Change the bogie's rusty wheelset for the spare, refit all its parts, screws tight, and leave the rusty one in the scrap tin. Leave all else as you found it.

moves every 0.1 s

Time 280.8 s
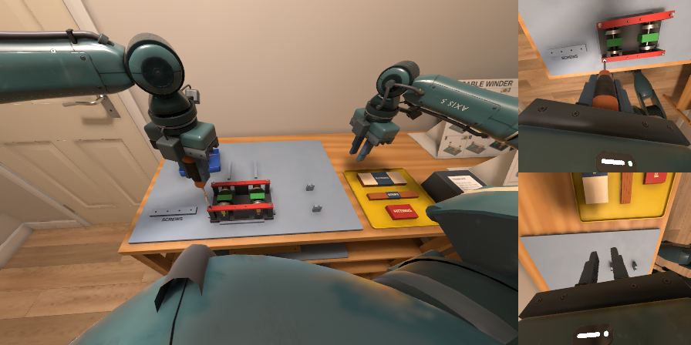C547 R573588350500600500524500403023e620540292 L466572315500600500592500461029e401512277 E482547

L500503500500558499500
L500503500500558499500e498511502
L500503501499558499500
L500503500499558500500
L500503500500558499500e498510502
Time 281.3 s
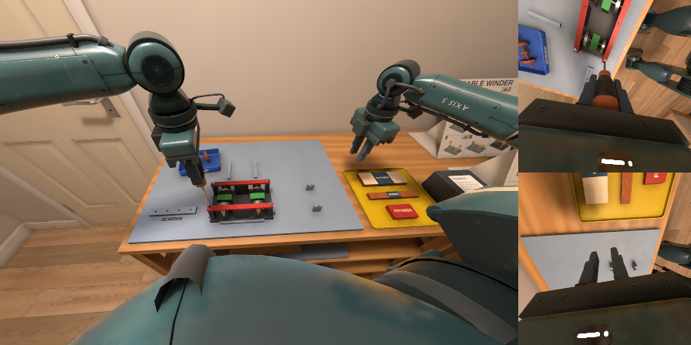C547 R573588350500600500524500403023e620540292 L466571315499600500510500400029e400517279 E482547

L500503500500558499500
L500503500500558499500
L500503500500558500500e499509502
L500503500499558500500
L500503500499558500500
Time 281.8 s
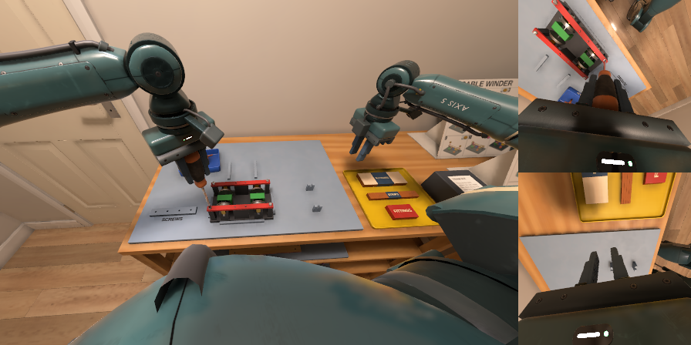C547 R573588350500600500524500403023e620540292 L466572315499600500417500444029e400522280 E482547

L499503500499558499500e499508501
L499503500499558499500
L500503500500558500500
L500502500500554500500e500506501
L500499500500534500500
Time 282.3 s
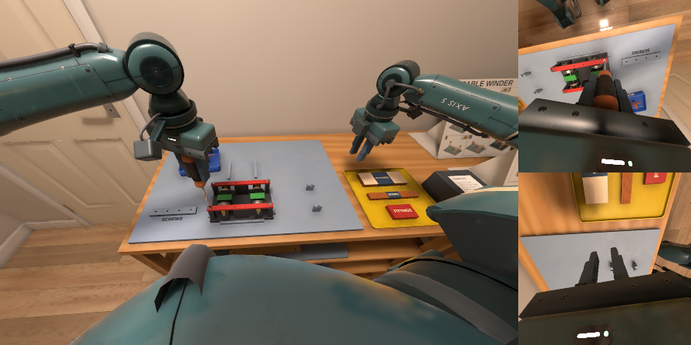C547 R573588350500600500524500403023e620540292 L466571315500600500408500539029e400525281 E482547

L499495500500509500500
L499494500500479500500
L500497500500456500500
L500500500500446500500e501492499
L500500500500444500500
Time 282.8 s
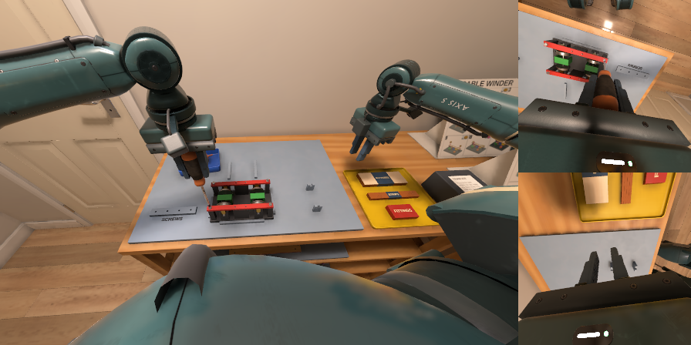C547 R573588350500600500524500403023e620540292 L466570315500600500402500479029e400523280 E482547

L500499500500443500500
L500500500500443500500e501491498
L500500500500443501500
L500500500500443501500
L500500499500444500500e501491498
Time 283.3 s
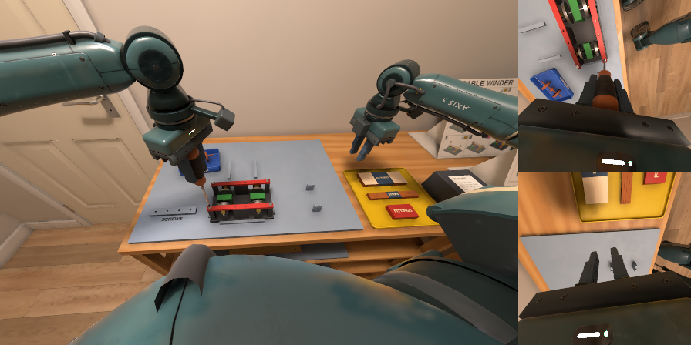C547 R573588350500600500524500403023e620540292 L466570315499600500471500404029e400519279 E482547

L500500499500444500500
L500500500500443500500
L500500500500443500500e501489497
L501500500500443500500
L501499500500443500500
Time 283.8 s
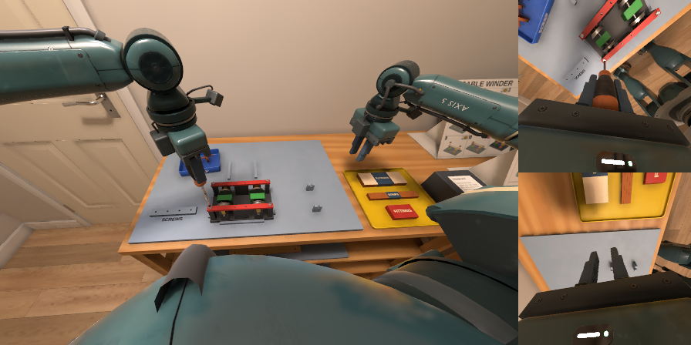C547 R573588350500600500524500403023e620540292 L467570315500600500570500429029e401514278 E482547

L500500500500443500500e503489497
L500500500500444501500
L501499500500444500500
L500499500500443500500e503488496
L499500500500443500500
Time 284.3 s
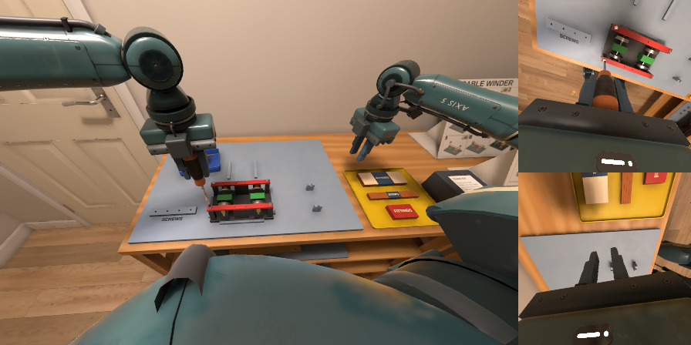C547 R573588350500600500524500403023e620540292 L466570315500600500596500528029e402508276 E482547

L500500500500443500500e505486496
L501500500500443500500
L500500501500447500500
L500504500500468500500
L500506500500489500500
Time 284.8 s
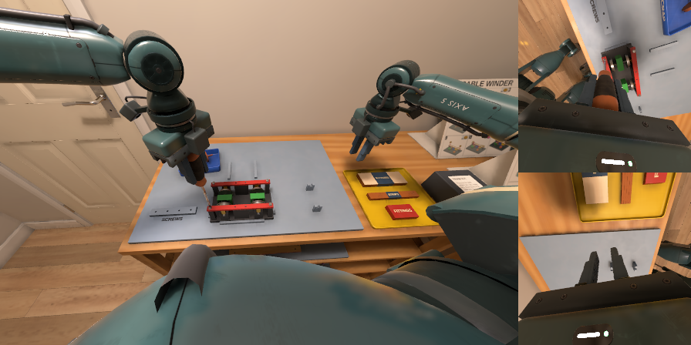C547 R573588350500600500524500403023e620540292 L466571315500600500545500589029e404502274 E482547

L500505500
L501503500500500500500
hold
hold
L500503500500524499500e498505501
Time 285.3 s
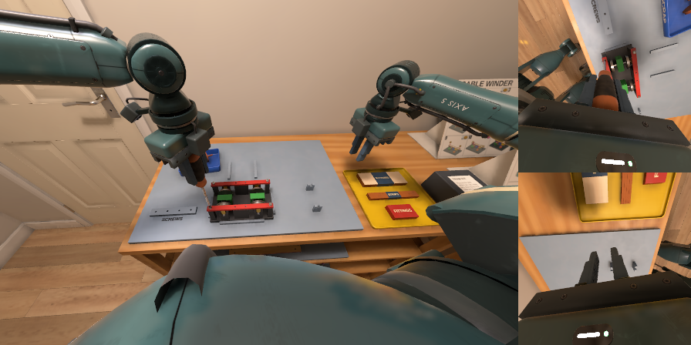C547 R573588350500600500524500403023e620540292 L467572315500600500548500588029e404502275 E482547

L500504500500548499500
L500504500500557499500
L500504500500558499500e495514504
L500504500500559499500e495512503
L500504500500559499500e495514504
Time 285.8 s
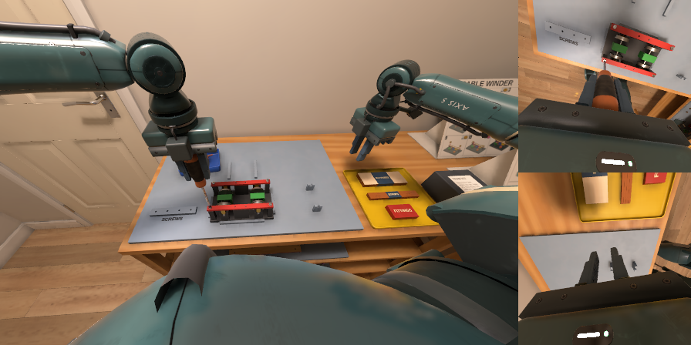C547 R573588350500600500524500403023e620540292 L466572315500600500600500501029e402508276 E482547

L500504501500558499500e496515504
L500504501500558499500e496514503
L500504500500559499500e496514503
L500504500500559499500e497513503
L500504500500558499500e498512503
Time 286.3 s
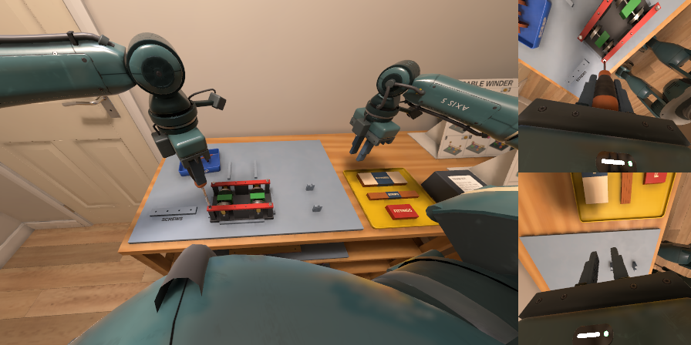C547 R573588350500600500524500403023e620540292 L466572315499600500548500412029e401514278 E482547

L500504501499558499500e498512503
L500504501499558499500e498513503
L500504500500558499500e498511502
L500504500500559499500e497510501
L500504500500559499500e498511502
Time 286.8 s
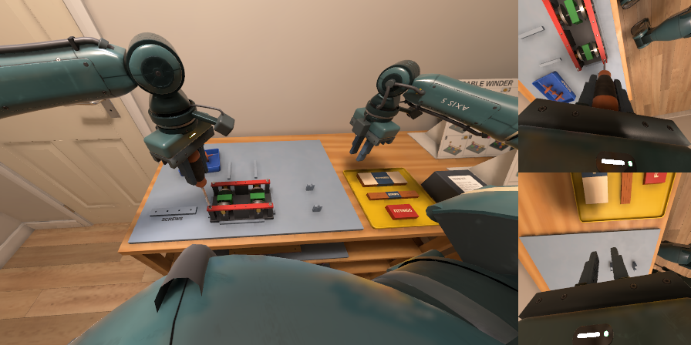C547 R573588350500600500524500403023e620540292 L466572315499600500447500415029e400519279 E482547

L500504500500559499500e499510502
L500504500500560499500
L500504500499561500500
L500504500499557500500
L499504500500537500500
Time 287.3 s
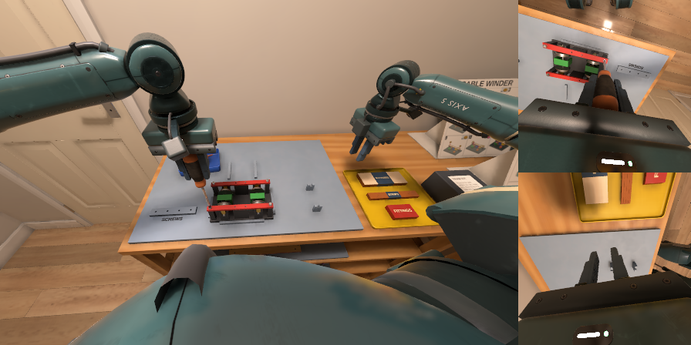C547 R573588350500600500524500403023e620540292 L466572315500600500400500498029e400524280 E482547

L499504500500516500500e498501499
hold
hold
L500504500500498500500
L500503500500492500500
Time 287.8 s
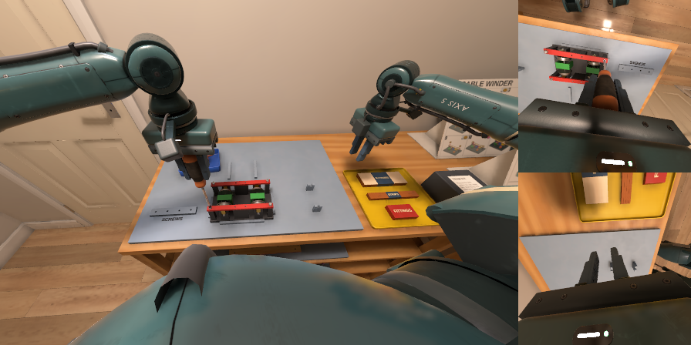C547 R573588350500600500524500403023e620540292 L466572315500600501400500500029e400523280 E482547

L500496501500492500500
L499490502500493500500
L499489504500478500500
L500494505500458500500e503492500
L500498507500447500500e503489499
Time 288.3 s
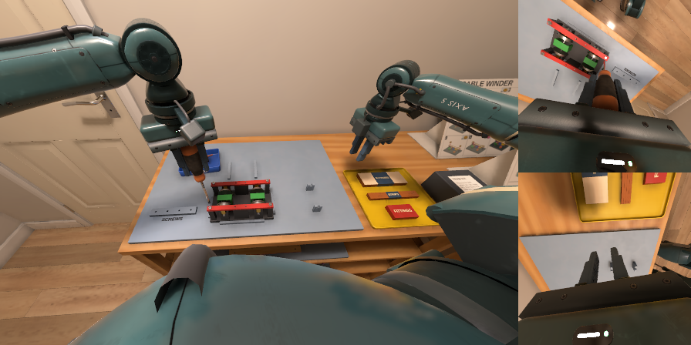C547 R573588350500600500524500403023e620540292 L466568317500600500412500453029e400521280 E482547

L500498509500444500500e504490500
L500498509500443500500e505492501
L499499509500443500500e504492500
L499499509500442500500e505491500
L500498509500442500500e505491500
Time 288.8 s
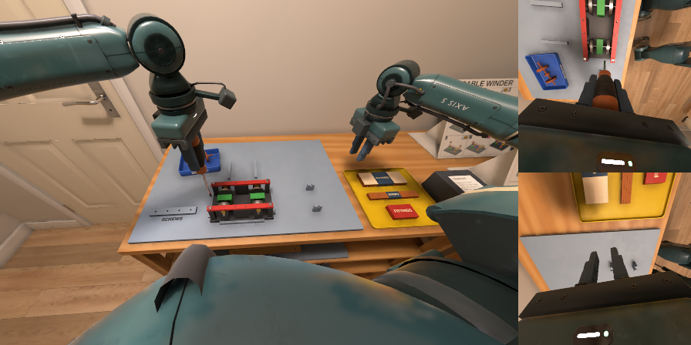C547 R573588350500600500524500403023e620540292 L466567322500600500500500400029e403516280 E482547

L500499509500443501500e506491501
L499499509500443501500e506492501
L499499509500442500500e506491500
L500498509500442500500e506491500
L500498509500443500500e507491500
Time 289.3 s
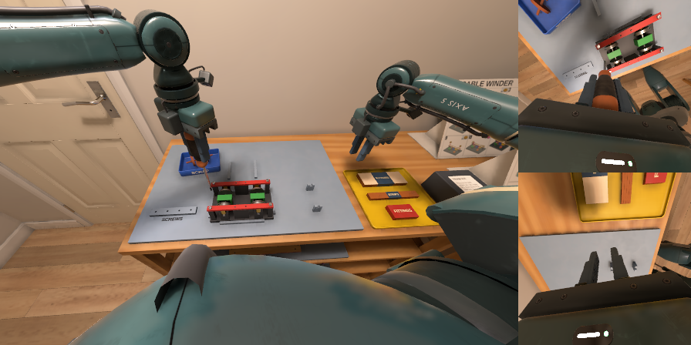C547 R573588350500600500524500403023e620540292 L466567327500600500589500454029e406511280 E482547

L500499509501443500500e507491500
L499499509501442500500e507491500
L500498509500442500500e508490500
L500498509500442500500e509490500
L499499509500443500500e509490500
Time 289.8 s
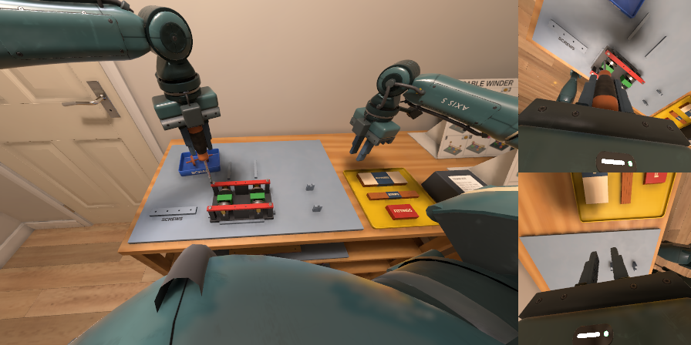C547 R573588350500600500524500403023e620540292 L466566332500600500582500557029e410506280 E482547

L499499509500443500500
L500498509500443500500
L500499508500444500500e510491500
L500501507500448501500e510490499
L500503506500463501500e507495500
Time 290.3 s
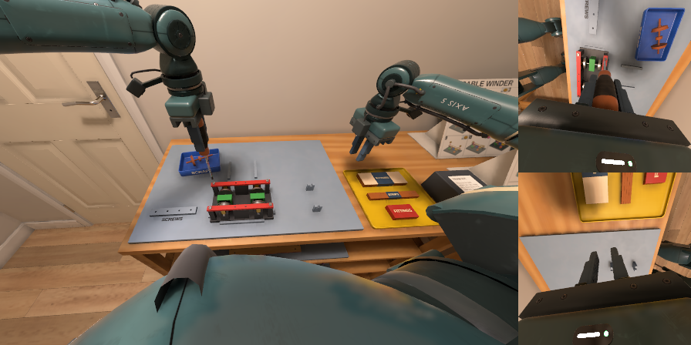C547 R573588350500600500524500403023e620540292 L465566337500600500495500600029e415501280 E482547

L500506504500479500500e504500501
L499505502
L499501500500498500500
hold
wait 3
L500500500
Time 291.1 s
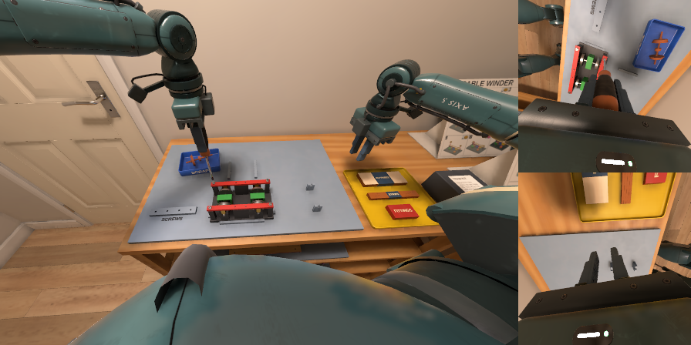C547 R573588350500600500524500403023e620540292 L465568337500600500483500599029e417501281 E482547

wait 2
L501503500
L501506500
L501508500
L501508500
L500505500
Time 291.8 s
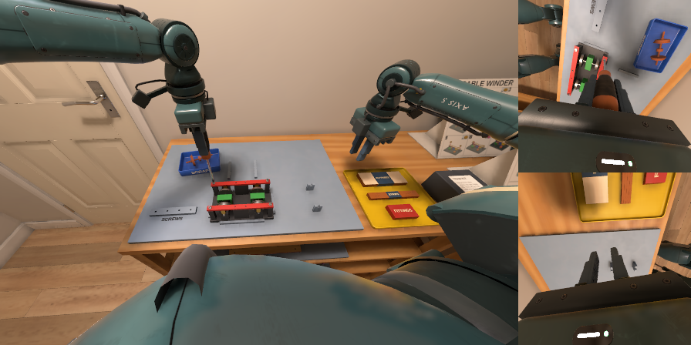C547 R573587350500600500524500403023e620540292 L465570337500600500483500599029e417502281 E482547

L500504500
hold
hold
L501504500500523499500
L501504500500546499500e494509503
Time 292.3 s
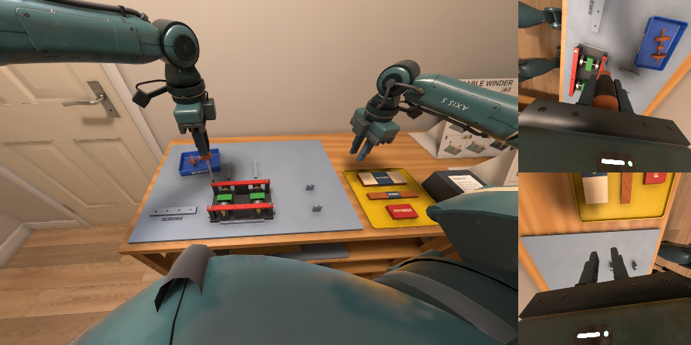C547 R573588350500600500524500403023e620540292 L465570337499600500496500600029e416503282 E482547

L500504500500555499500e494510503
L500504500500556499500e493512503
L500504500500557499500e492513502
L500504500500557499500e494511502
L500504500500556499500e494511502
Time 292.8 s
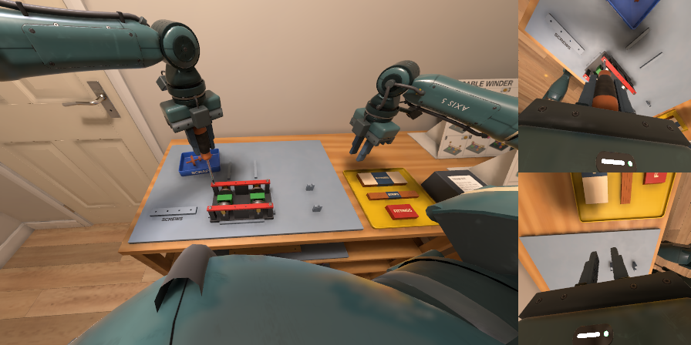C547 R573588350500600500524500403023e620540292 L465570337499600500585501553029e413508283 E482547

L500504501500556499500e494512502
L500503501500556499500e495511502
L500503501500556499500
L500503501500556499500e495510501
L499503501500556498500
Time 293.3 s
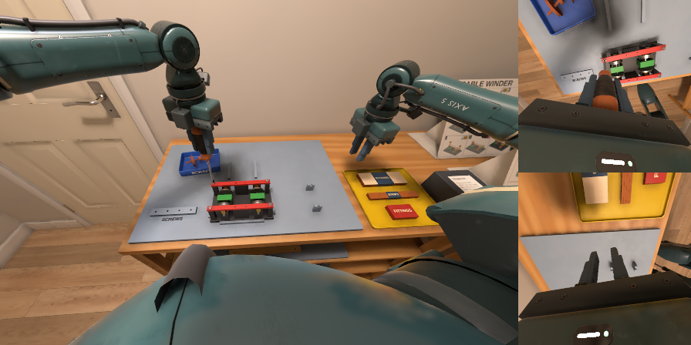C547 R573588350500600500524500403023e620540292 L465571337499600500589501454029e412513284 E482547

L500503501500557498500e496509501
L500502501500557499500
L501502500500556499500
L500502500500556499500e497508501
L500502500500556499500
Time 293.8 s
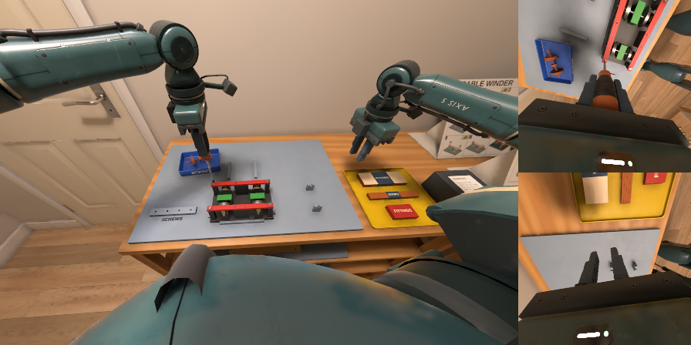C547 R573588350500600500524500403023e620540292 L465571337499600500504500400029e411518285 E482547

L500502501500556499500e498507501
L500502501500556499500
L500502501500556499500e499506501
L500502501500557499500
L501502501500557499500e499506501
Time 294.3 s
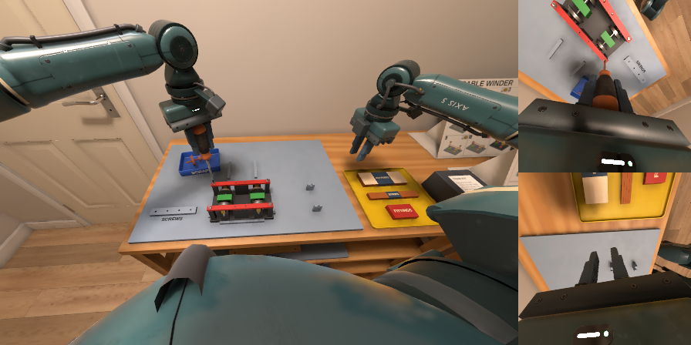C547 R573588350500600500524500403023e620540292 L465570337500600500415500447029e410521286 E482547

L501502500500556499500
L501501500500552500500
L500498500500533500500
L500494500500508499500e500495499
L500494500500478499500e500492498
